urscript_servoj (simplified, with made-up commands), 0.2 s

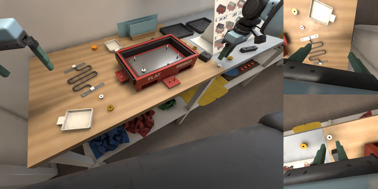R joints 130 60 -107 66 98 -85 -11, 569 -529 64, 1 0 -100, -27 96 0, 30. L joints 141 45 -97 97 106 -97 51, 519 251 191, 0 1 -100, 0 100 1, 110. Torso joints 382. Base. Head -14 55. Camera 193 -17 423, 56 -13 -82, -23 -97 0
right: servoj([2.2678, 1.0459, -1.8645, 1.1462, 1.7138, -1.4824, -0.1911])
right: rq_move(185)
left: servoj([2.4583, 0.7940, -1.6930, 1.6899, 1.8499, -1.6956, 0.8984])
left: rq_move(0)
set_torso([0.382])
set_base([0.000, 0.000, 0.0000])
set_head([-0.2369, 0.9615])

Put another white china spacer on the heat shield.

right: servoj([2.2390, 1.0561, -1.8635, 1.1542, 1.7117, -1.4623, -0.2021])
set_base([0.000, 0.000, 0.0001])
